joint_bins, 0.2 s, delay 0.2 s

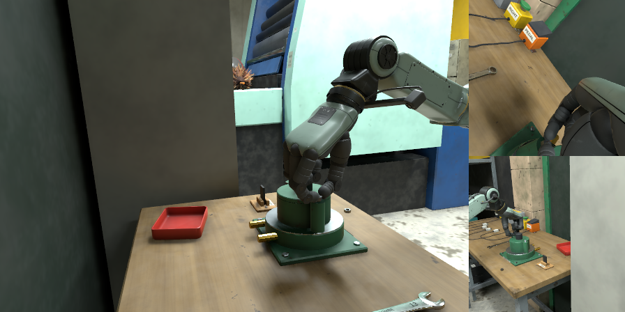R joints -13 21 93 1 -77 -12, 690 154 915, 4 -10 -99, 92 39 0, 0, tips 22 42 129, 25 69 130, 8 52 81, -13 50 72. Torso joints 693. Camera 896 643 1110, -14 -97 -21, -99 15 -5

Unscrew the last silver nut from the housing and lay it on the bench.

133 132 122 147 123 97 0 128 126 130 128 130 129 128 128 128 128 128 128 128
